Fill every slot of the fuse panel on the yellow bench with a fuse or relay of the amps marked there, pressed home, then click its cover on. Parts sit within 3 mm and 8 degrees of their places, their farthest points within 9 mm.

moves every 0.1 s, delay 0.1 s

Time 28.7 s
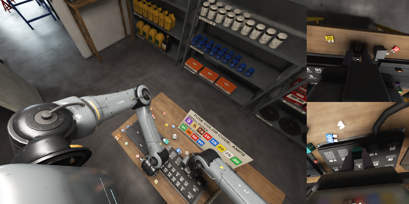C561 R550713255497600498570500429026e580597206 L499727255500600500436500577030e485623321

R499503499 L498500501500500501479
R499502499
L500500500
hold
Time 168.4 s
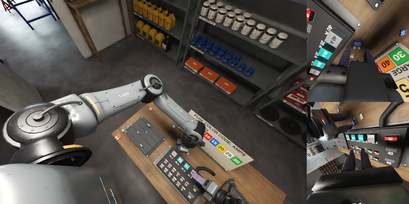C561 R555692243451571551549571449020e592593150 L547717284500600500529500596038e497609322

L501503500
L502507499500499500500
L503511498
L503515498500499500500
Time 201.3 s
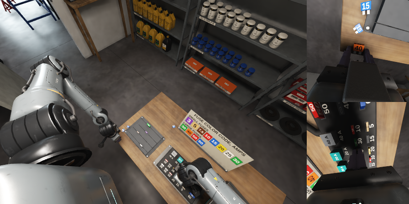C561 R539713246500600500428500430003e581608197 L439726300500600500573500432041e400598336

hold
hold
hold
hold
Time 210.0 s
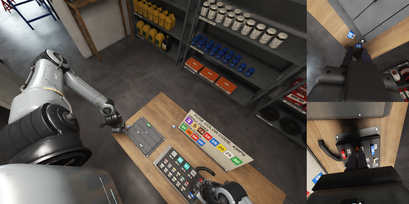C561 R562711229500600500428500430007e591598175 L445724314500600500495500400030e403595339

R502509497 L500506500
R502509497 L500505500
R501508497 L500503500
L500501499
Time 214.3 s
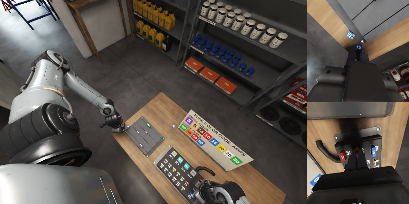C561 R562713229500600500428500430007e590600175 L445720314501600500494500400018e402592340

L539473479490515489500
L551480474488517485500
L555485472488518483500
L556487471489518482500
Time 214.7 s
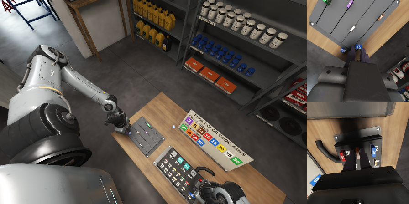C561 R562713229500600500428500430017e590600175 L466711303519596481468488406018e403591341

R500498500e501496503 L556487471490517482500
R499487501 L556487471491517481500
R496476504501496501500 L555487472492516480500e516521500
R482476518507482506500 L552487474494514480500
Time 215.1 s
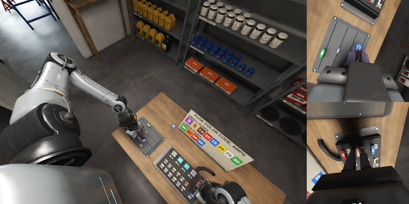C561 R561707229500600501430501428017e591596175 L491705290538584461441489420018e409600340

R467481533513468509500 L547488477495512481500
R459486539517463509500 L534491482496509486500
R457490542519462508500e498502511 L522494489498506491500
R456491542522463506500e497504512 L511497495499502495500
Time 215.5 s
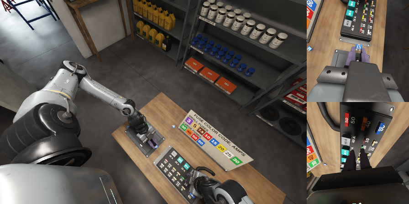C561 R544701246481596520475515404017e591595178 L507701282548572450428499430018e415608339

R456491542524464504500e496506513
R456491541526465502500
R457490542527466500500
R460491539527470498500
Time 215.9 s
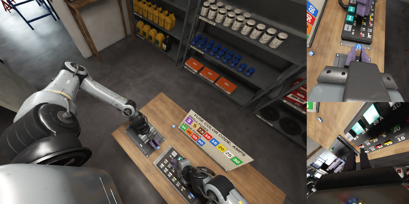C561 R525696264462584539525550417017e589599184 L508700281549571449429500430018e415608339

R464492535526474497500e491511517
R473494526521481498500e493507514
R482496518514488498500e494507510
R492498508507494499500
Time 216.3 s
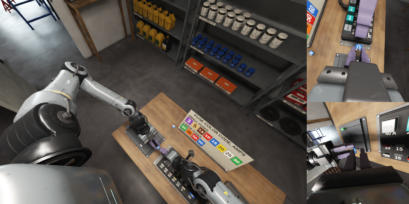C561 R513694276451572550548570447017e586602191 L508701281549571450429500430018e415608339

hold
hold
hold
hold
hold
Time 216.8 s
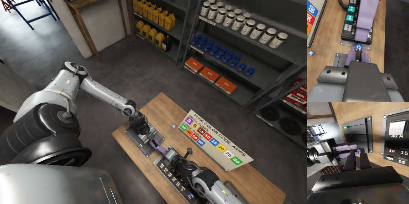C561 R512693277450571551549571449017e585603191 L507700281549571450429500430018e415608339

hold
R497504503
R494508505
R493509506
R495508505
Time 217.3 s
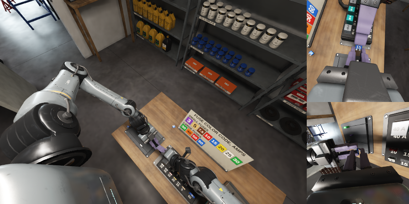C561 R510696278450571551549571449017e584605193 L507700281549571450429500430018e415608339

R496505504
R498503502
R499502501
hold
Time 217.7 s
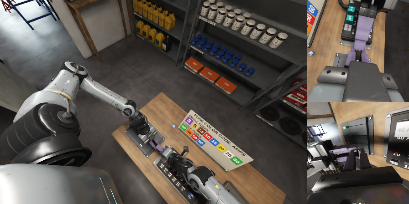C561 R509698280450571551549571449017e582607194 L508700281549571450429500430018e415608339

hold
R500500500500500500482
hold
hold
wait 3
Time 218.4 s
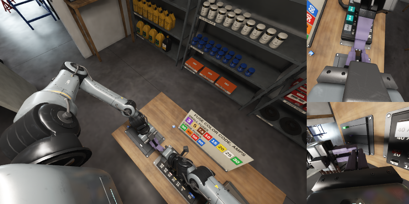C561 R509698280450571551549571449004e582607194 L507700281549571450429500430018e415608339

hold
hold
L500500500500500500513
hold
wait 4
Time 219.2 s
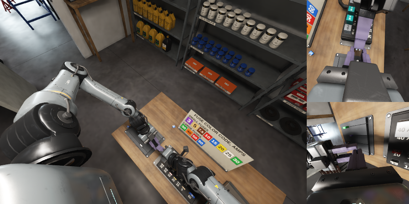C561 R509698280450571551549571449003e582607194 L507700281549571449429500430031e415608339

R504500495498502500500 L496499505
R511501486494505501500 L489497515500499501500
R518503477486513502500 L495500524501495508500
R522505468476524503500e509490487 L513508530502488517500
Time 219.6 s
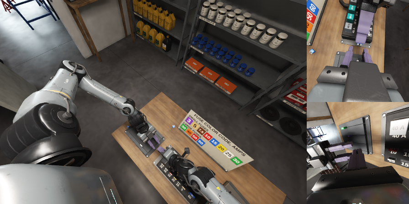C561 R512698275453574549545567441003e585605190 L504700286548572450430498429031e414605340

R525506462471531503500e507490490 L528513532503482523500
R525506462471533502500 L533514531505479524500
R524507462472535500500 L534514530506479523500
R524507461474537497500 L533514529507478522500
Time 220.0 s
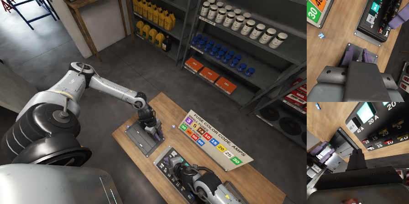C561 R523701259469589533506536407003e587602185 L516706300533588466455483412031e430614341

R524506461476538495500e501498501 L534513529509477521500
R524505461478539493500e499499505 L533513530510476519500e564513491
R523508463481538492500e497503506 L532513529511477517500
R519513468484535491500 L530512527511478515500
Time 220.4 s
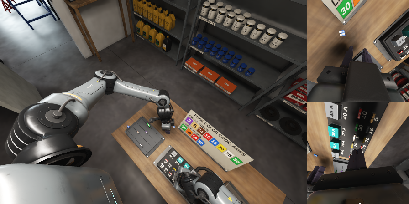C561 R534703242490599512452505412003e587602186 L531711313513598487494487401031e456620337

R514517477489525492500 L523513519509483512500
R506519490495511496500 L512514511506490507500
R500516497 L504512505504496503500
hold
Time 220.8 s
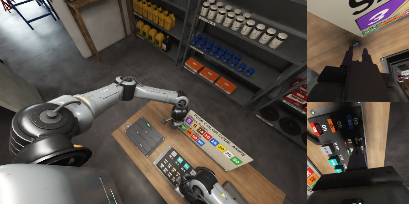C561 R538711234500600500428500430003e584607187 L539717320500600499516499401031e471622331

R500501500500500500500
hold
hold
hold
hold
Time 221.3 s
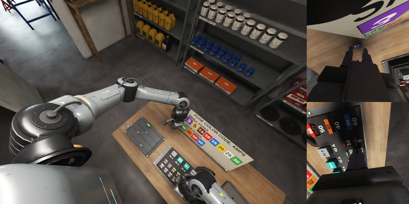C561 R538711234500600500428500430003e584607187 L539718320500600500516500401031e471622331

hold
R500502501 L499505500
R500503501 L498510501
R499504500 L498513501500501500500
R500506500 L499514501
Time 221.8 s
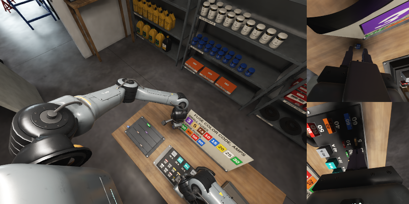C561 R538713234500600500428500430003e584608188 L538721321500600500516500401031e471623330

R501507499 L499512500
R502509498 L498509500
R502512497 L499507500
R502513497 L500506500
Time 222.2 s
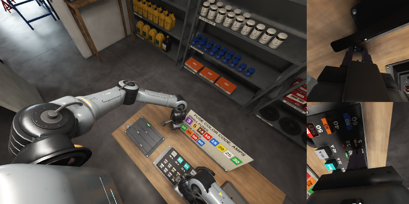C561 R538714234499600500429500430003e584609187 L538726321500600500515500401031e471625328

hold
R501510498
R500510499
R499511500
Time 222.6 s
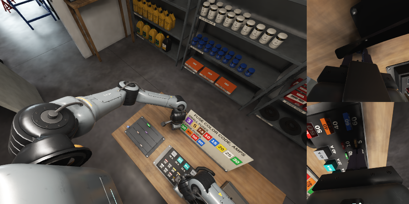C561 R538715234500600500429500430003e583609187 L538727321500600500515500401031e472625328

R498511501
R498510501
R499506501
R500502500 L498500501500500500477
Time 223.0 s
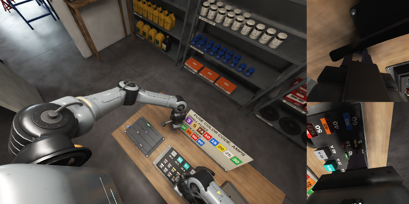C561 R538715234500600499429500430003e583609188 L538727320500600500515500401031e472625328

hold
hold
hold
L500500500
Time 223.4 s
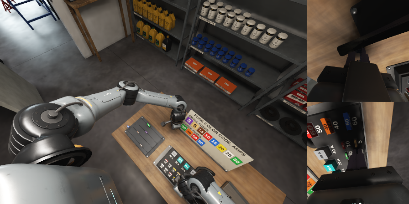C561 R538714234500600499428500430003e583609188 L538727321500600500515500401018e472625328

hold
hold
hold
R500500500500500500500
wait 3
R500500500500500500510 L497497499
R500501500 L493496497
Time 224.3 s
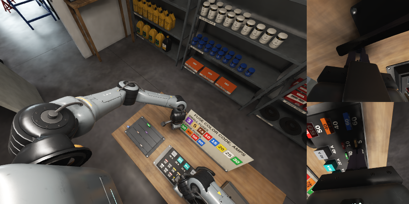C561 R538714234500600499429500430003e583609188 L538726320500600500515500401018e471625328

R500501500501500501500 L493500498
L495504499500500500512
hold
hold
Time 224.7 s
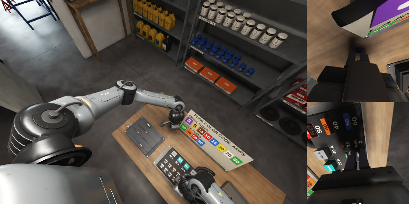C561 R538715234500600500429500430013e584609187 L535727320500600500515500401018e469625329

L500500500
hold
hold
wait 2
R500498501
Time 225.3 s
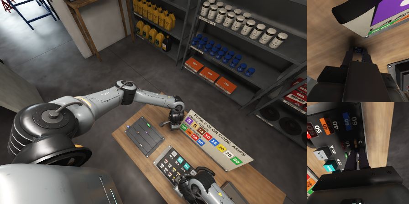C561 R538715234500600500429500430013e584609187 L535727320500600500515500401030e469625329

R500487501
R499477504501496501500
R497476515507482505500
R494480528513469509500
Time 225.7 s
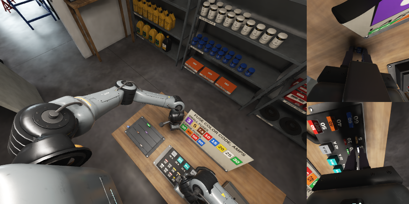C561 R537707238496600505438501422013e586605186 L535727320500600500515500401030e469625329

R493484534517463509500e509485489 L500497500
R492488537520462507503e506489492 L500493500500503500500
R492489538522463505500e504493494 L500492501500513500500
R492489538524463504500e503495496 L500495502500525501500
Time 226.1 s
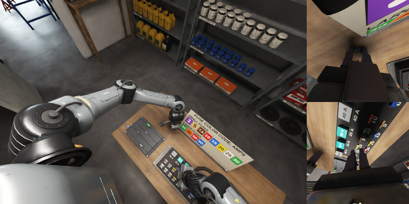C561 R534701253477594525488523403017e589600182 L535724320500600500506500400030e469624330

R492489537526464502500e501498498 L501497503500533500500
R493489537527466500500e500499501 L501499503500537500500
R493490535527470498500e498502505 L500500503500538500500
R494490532526474497500 L501500502500538500500
